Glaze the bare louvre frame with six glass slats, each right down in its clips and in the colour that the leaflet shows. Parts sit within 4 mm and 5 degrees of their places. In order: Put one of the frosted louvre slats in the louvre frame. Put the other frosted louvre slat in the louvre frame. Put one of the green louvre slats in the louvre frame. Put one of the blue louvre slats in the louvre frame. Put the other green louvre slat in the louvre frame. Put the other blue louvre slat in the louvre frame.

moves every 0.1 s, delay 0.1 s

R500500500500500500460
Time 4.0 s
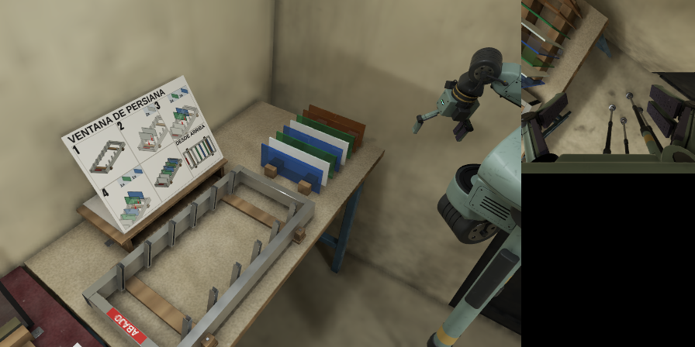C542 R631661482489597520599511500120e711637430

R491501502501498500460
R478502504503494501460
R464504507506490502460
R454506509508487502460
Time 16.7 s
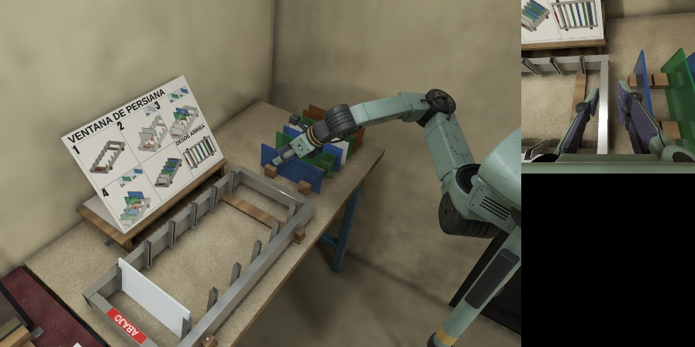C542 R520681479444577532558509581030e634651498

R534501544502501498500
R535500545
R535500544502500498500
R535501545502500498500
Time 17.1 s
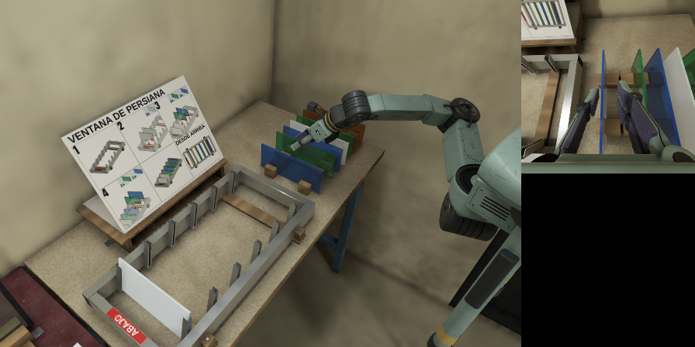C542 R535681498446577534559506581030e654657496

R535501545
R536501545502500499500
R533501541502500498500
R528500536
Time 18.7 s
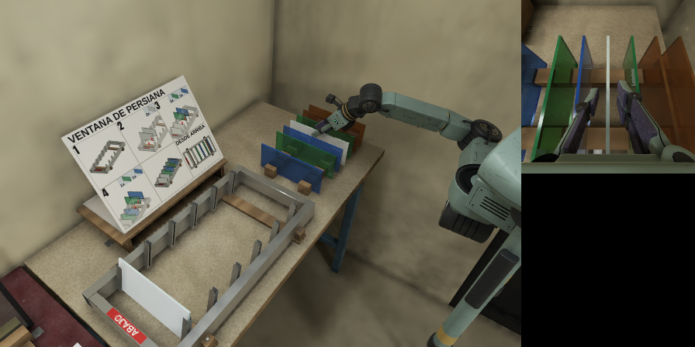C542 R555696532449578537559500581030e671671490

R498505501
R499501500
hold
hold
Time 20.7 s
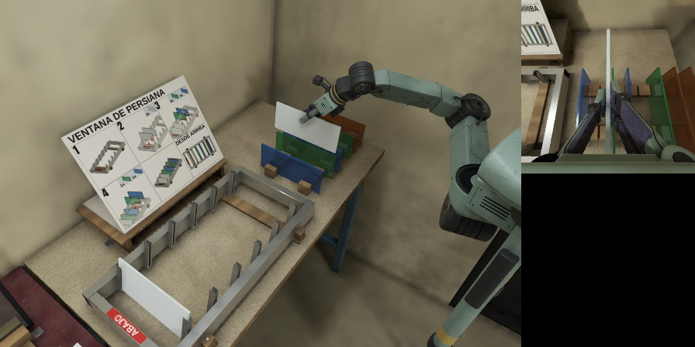C542 R536669510447577535559504580005e654650494

R468499456498500501500
R468499455497500502500
R468499455
R469500457498499502500
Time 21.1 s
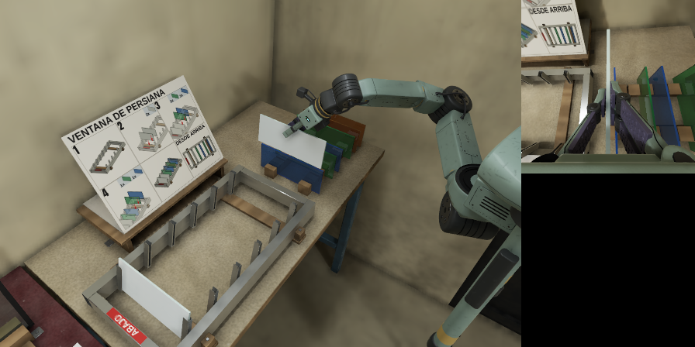C542 R523669491445577532559508580005e640645496

R469499457498499502500
R468499455497500502500
R469499456498500502500
R469499457498500502500
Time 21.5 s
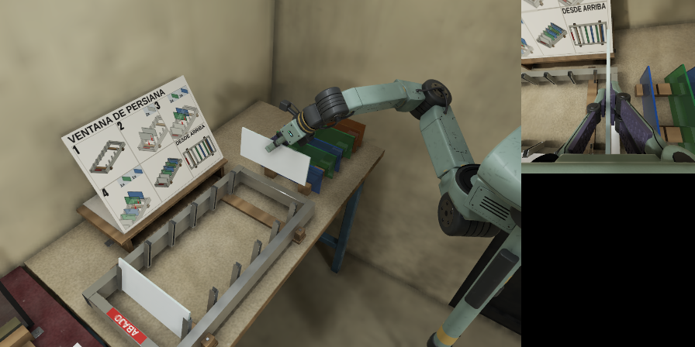C542 R509669472444577530559512580005e622640495

R469499456498499502500
R469499457498499502500e455496486
R468498456498500502500e449509486
R468499456497500501500e449511483
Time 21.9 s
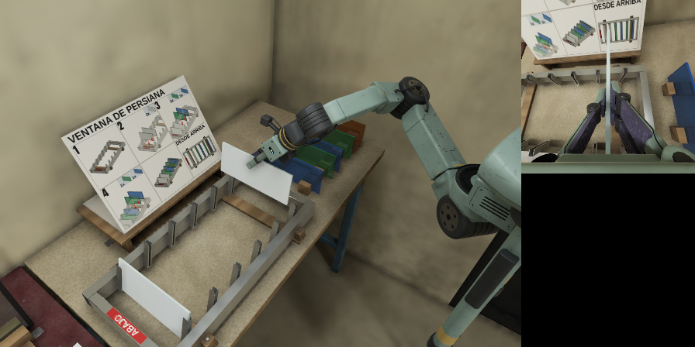C542 R495669454442576528558515580005e603636490

R469500457498499502500
R470499456498499502500
R469498455498500502500
R468499456498500502500
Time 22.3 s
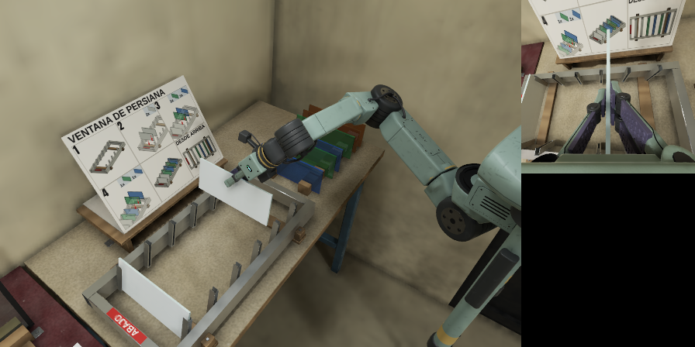C542 R482669435440576525558519579005e583638481

R469499457498500502500
R469498456498500502500
R468499456498499502500
R470501458498499502500
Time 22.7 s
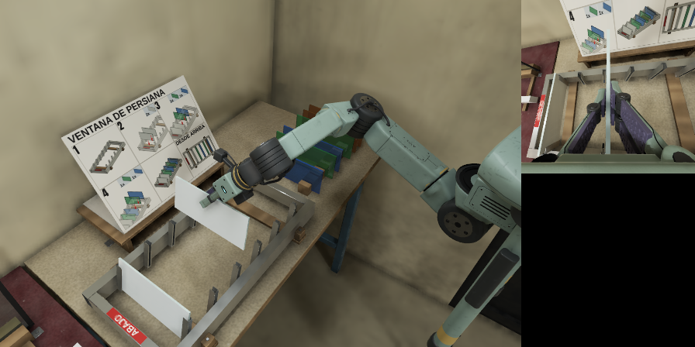C542 R468669416439576523558523578005e566637466

R471504460498500503500
R478511470
R487516482499499501500
R495511494
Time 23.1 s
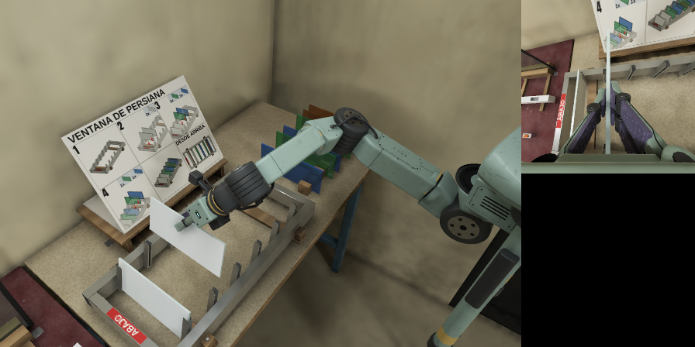C542 R456672399437575522557525578005e555639451

R499504500
hold
hold
R499506499
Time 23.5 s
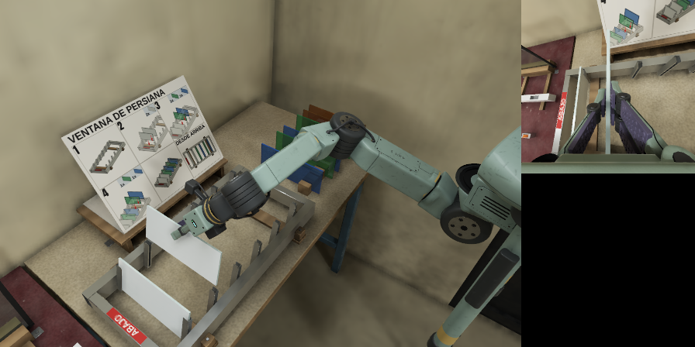C542 R454675397437575520557526578005e554641451

R498512498
R498515497
R498514496
R498518495
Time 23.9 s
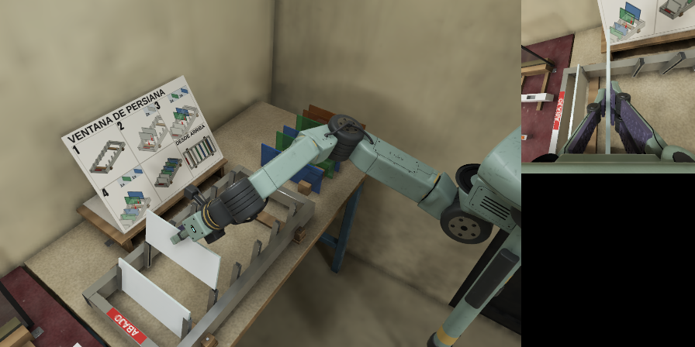C542 R453679397437575521557526578005e553643450

R497523495
R496527494
R496528494
R496525495
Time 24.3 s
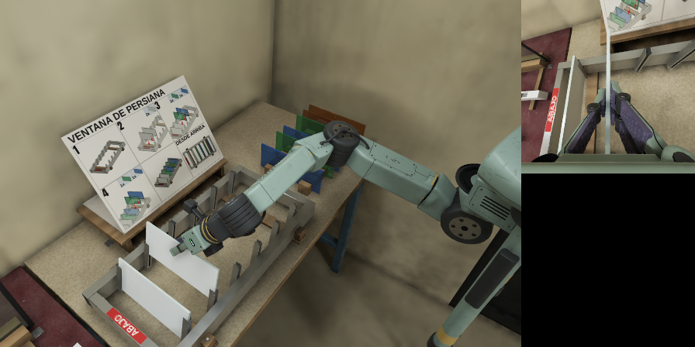C542 R452689395437575521557526578005e551648449

R498518496
R499512497
R499508498
R499504499
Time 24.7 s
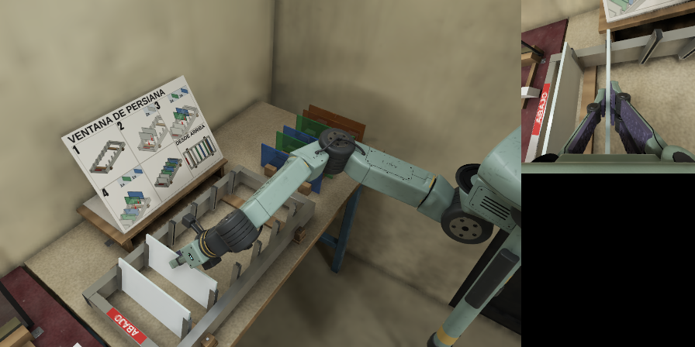C542 R451698393437575521557526578005e549652448

hold
hold
R500501500500501500524
hold
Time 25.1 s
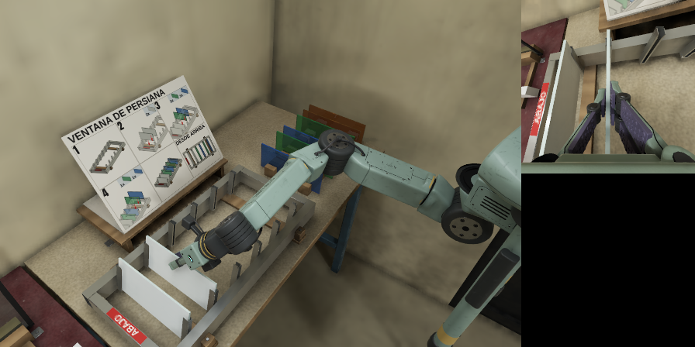C542 R451699393437575521557526578005e549652448

R500500500
hold
hold
hold
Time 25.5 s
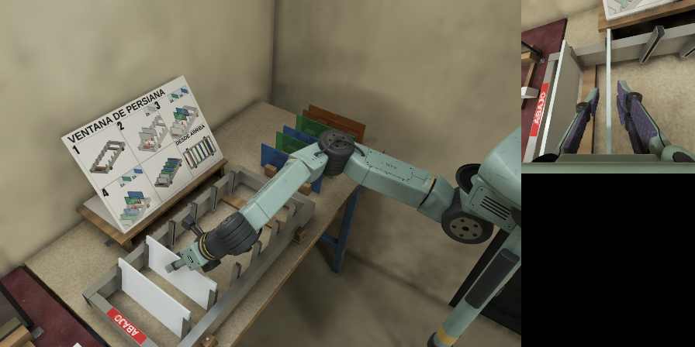C542 R451699392437575521557526578030e549653447

hold
hold
R502486503
R505471507
R509461512
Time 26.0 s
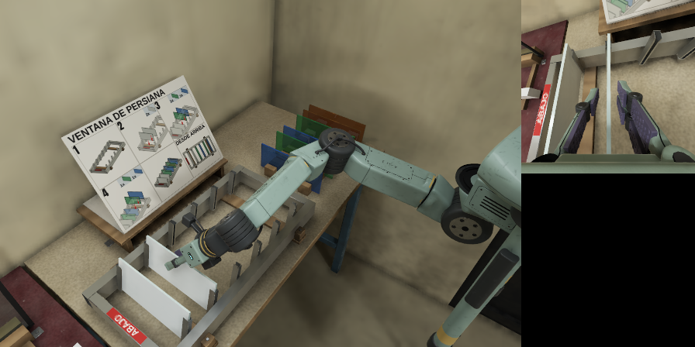C542 R451695393437575521557526578030e549651448

R514459518
R522470528501500499500
R529485536502500498500
R532496541502500498500
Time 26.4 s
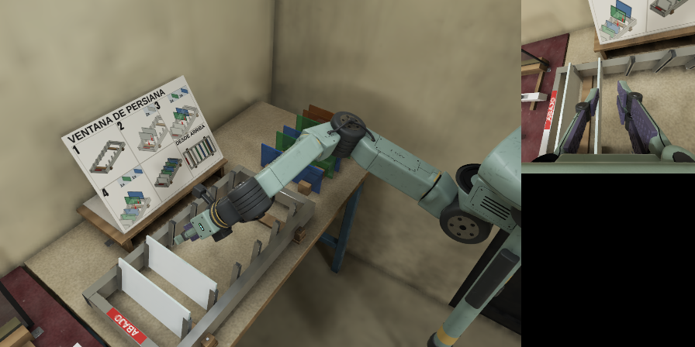C542 R459680403437575522557525578030e555643455

R533500542502500498500
R534502543502500497500
R535502543502500497500
R535502543503500497500
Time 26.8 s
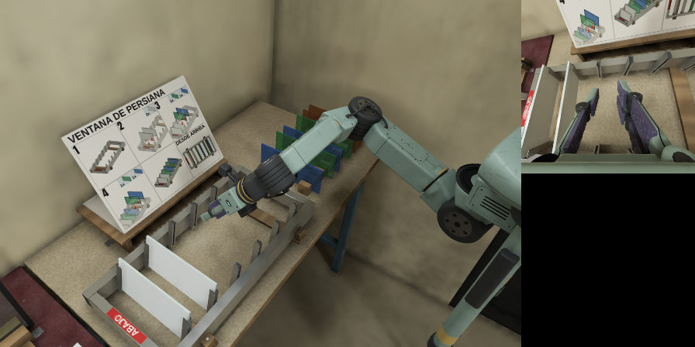C542 R473680421439576524557521579030e569641471

R533501541
R534502542502500497500
R534502542502501497500
R534502543503501497500
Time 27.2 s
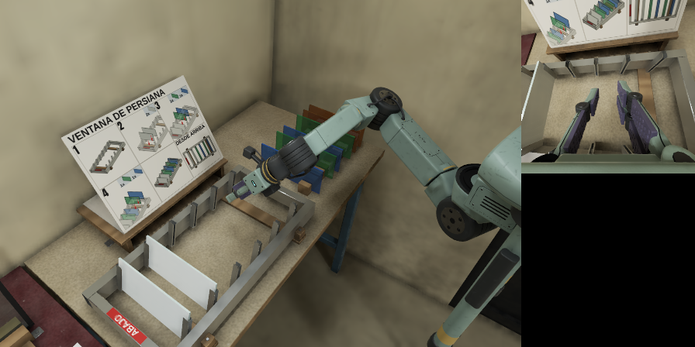C542 R488681439441577526558517580030e586641484

R534501542
R534502542502500498500
R533501542502500497500
R533501542502500497500
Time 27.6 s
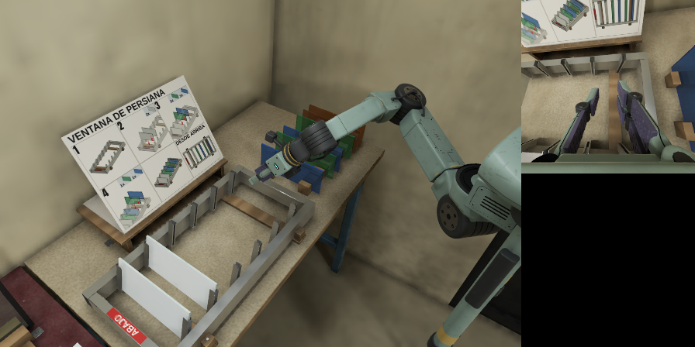C542 R503681457443577529558513580030e606643493

R534501543502500498500
R534502542502500498500
R534501542503500497500
R533501541
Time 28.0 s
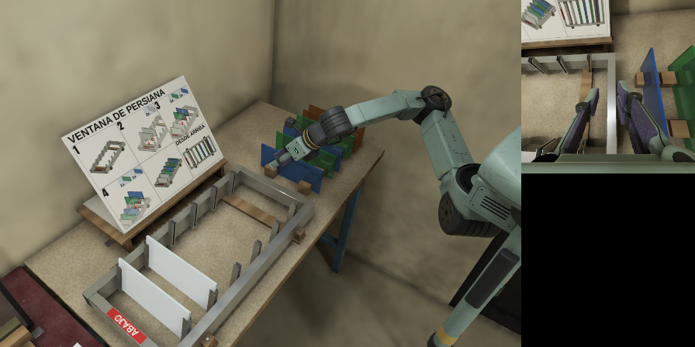C542 R517681475445578531558509581030e627647497

R533501541502501498500
R533501541502501498500
R534501542502500498500
R533501541502500498500
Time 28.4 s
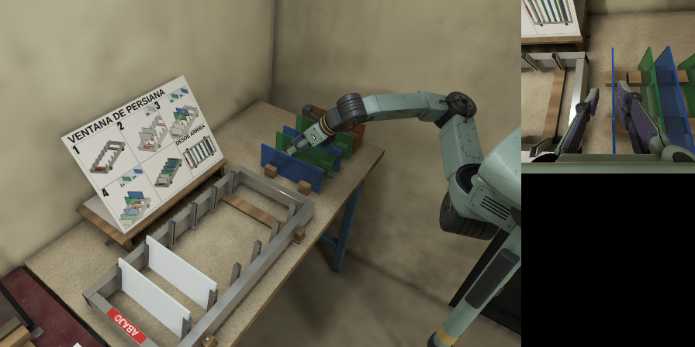C542 R532682493448578533559505581030e647651497

R532501540503500498500
R527500533502500498500
R520500524501501498500
R510500513
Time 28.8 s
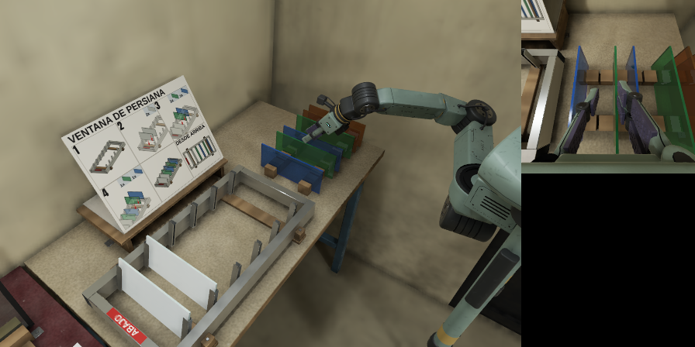C542 R544682508450579535559501581030e662655493

R503501505
hold
R500500500
R500501500
R496510502
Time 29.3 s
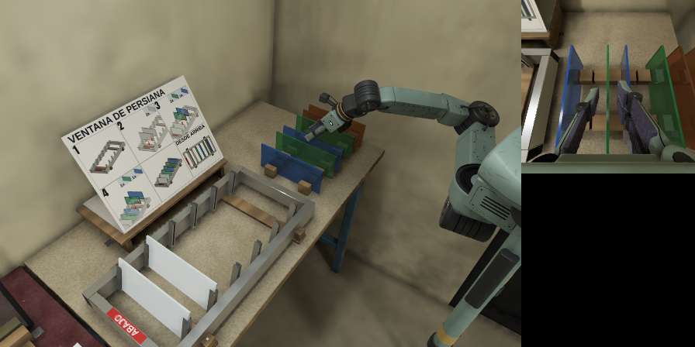C542 R546682510450579536559500581030e664656492

R492521505
R490530507
R489533508
R491528506
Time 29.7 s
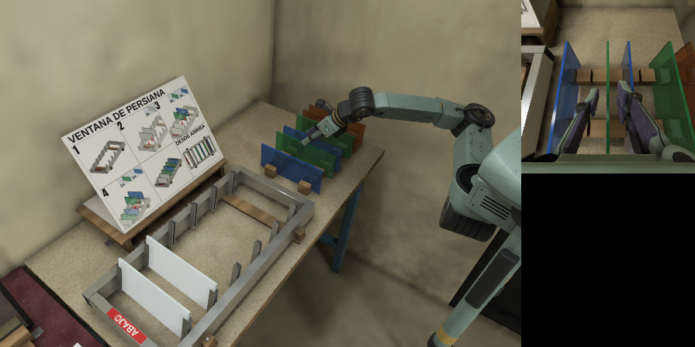C542 R543690512451579536559500581030e662659493

R493522504500500500470
R496513503
R498505502
R499502501
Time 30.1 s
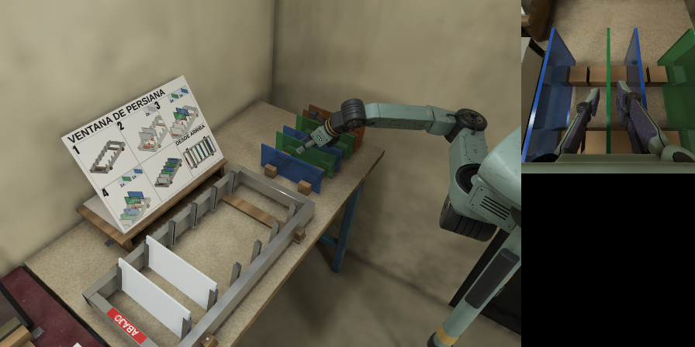C542 R540700514451579536559500581025e660664495

hold
hold
hold
hold
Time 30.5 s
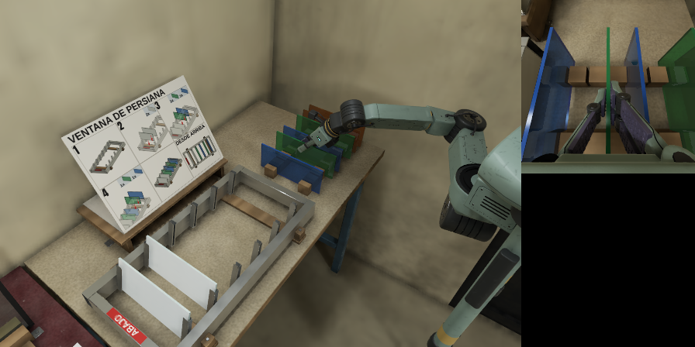C542 R540700515451579536559500581005e659665495

hold
R500487500
R500474500
R500460500
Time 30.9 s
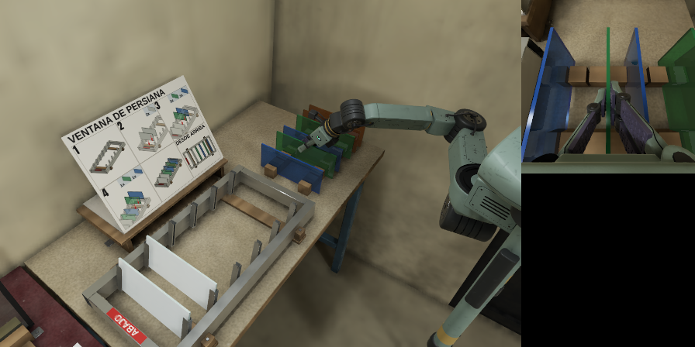C542 R540698515451579536559500581005e659664495

R500452498
R497448495
R493451490500500501500
R483464478499500502500
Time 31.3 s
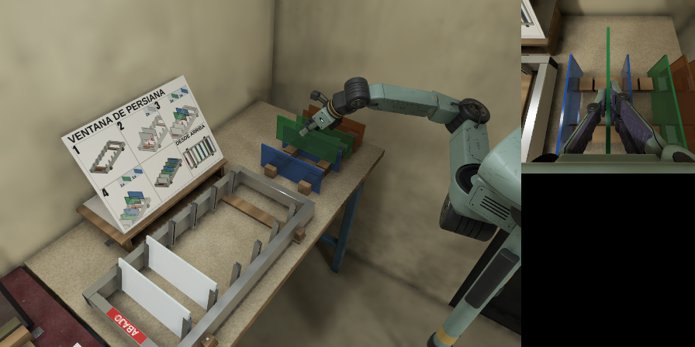C542 R539679514451579536559500581005e657653494

R474478464498500502500
R469491457498500502500e467487504
R467497455498500502500e465490504
R467500456497500502500
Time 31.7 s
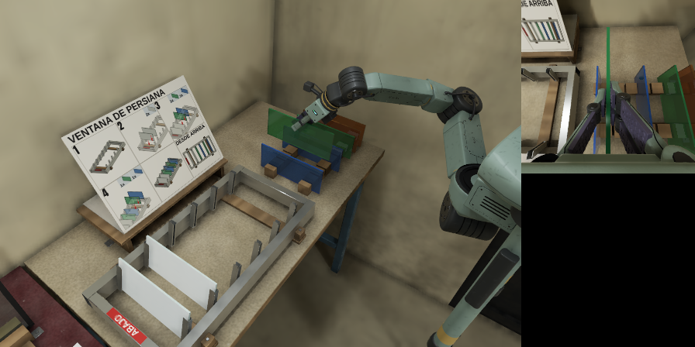C542 R530669500449579534559504580005e647645495

R468499456497499502500
R468499455497499503500
R469499456497500503500
R469499456497500502500
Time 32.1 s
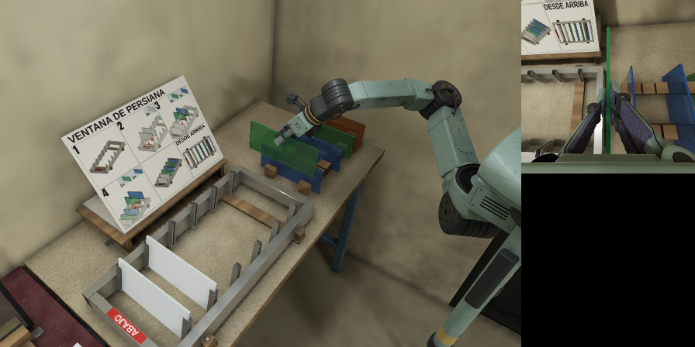C542 R516669481446579531559509580005e630641496

R468499455497500502500
R468499456497499502500
R468499455497499503500
R469499456498500503500e453505488
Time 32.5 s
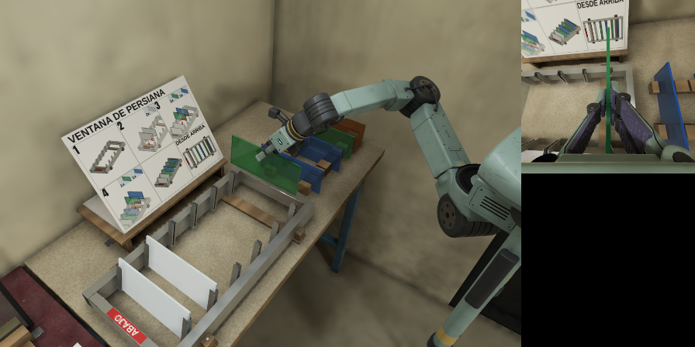C542 R502669462445579527559514580005e612636492

R468499456497500502500e449513487
R467500455497500502500e452509483
R469499457498500503500
R469498454497499503500
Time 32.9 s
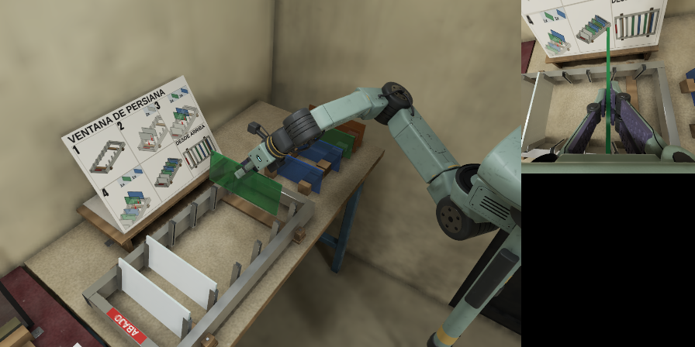C542 R488669444442578525559518579005e591639486

R468499455497499502500
R469501457497500502500
R470504459498500503500
R479510470
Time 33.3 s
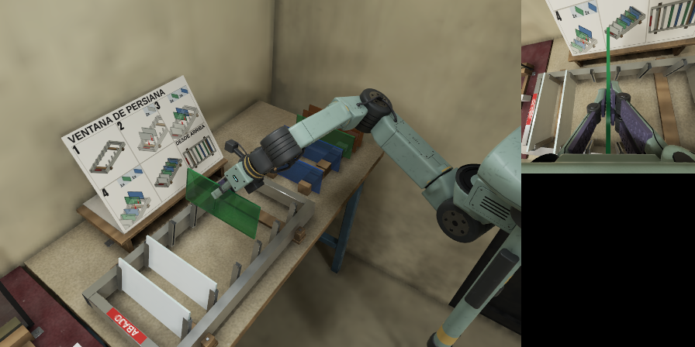C542 R474670424440577521558523578005e574638474

R488516482499500501500
R495512493
hold
hold
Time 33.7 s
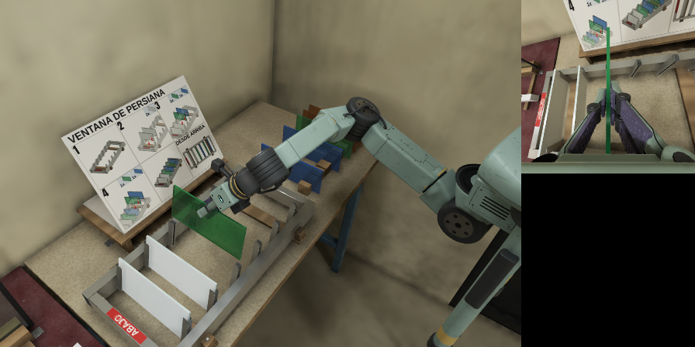C542 R467675415439576521558525578005e566640467

hold
R499506499
R498513498
R497516497
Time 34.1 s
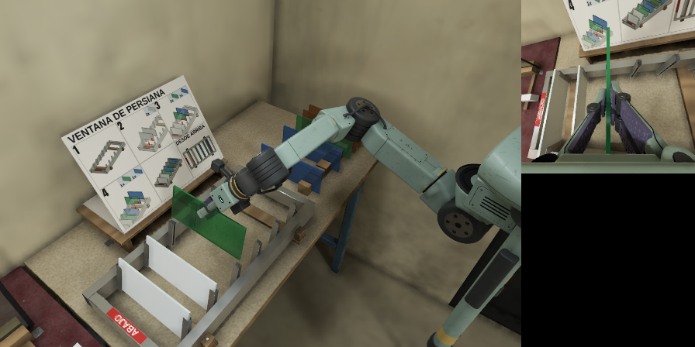C542 R467676415439576520558525578005e566640468

R498515496
R498517495
R497523495
R496527494
